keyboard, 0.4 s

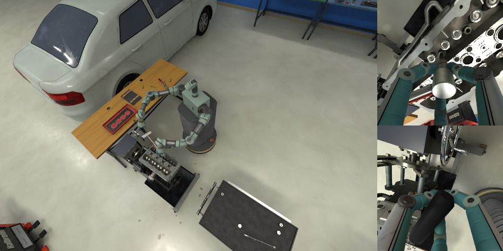R -674 1572 861, -19 96 -21, 74 28 61, 5, tips 0 -11 147, 9 5 146, -9 5 147. L -414 1552 553, -13 98 -15, 65 -4 -75, 15, tips 0 21 146, 12 -5 145, -12 -5 146. Base. Camera 2515, -7 87 49, 100 9 0

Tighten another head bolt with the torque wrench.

R> d45 f22 w30 e7 l2 x5 index 0 1 1 L> d2 w2 k1 e8 l1 z11
